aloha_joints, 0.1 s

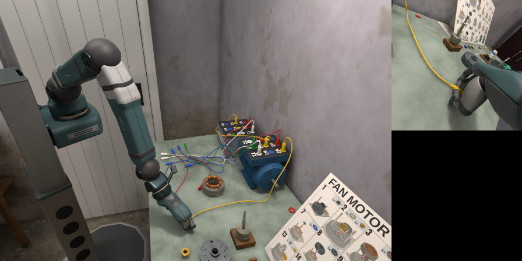R joints 78 58 108 -25 15, 193 -532 -5, 16 0 -99, 0 -100 1, 0, tips 17 37 105, 19 58 107, 7 44 66. Torso joints 754. Base. Camera -112 -967 657, 56 67 -49, 75 -66 -3
[1.368, 1.018, 1.892, -0.435, 0.255, 0.00, 0.017, 0.037, 0.105, 0.019, 0.058, 0.107, 0.007, 0.044, 0.066, 0.754, 0.000, 0.000, 0.000]

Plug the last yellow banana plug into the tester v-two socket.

[1.367, 1.018, 1.892, -0.435, 0.255, 0.00, 0.019, 0.047, 0.099, 0.020, 0.047, 0.101, 0.007, 0.044, 0.063, 0.754, 0.000, 0.000, 0.000]
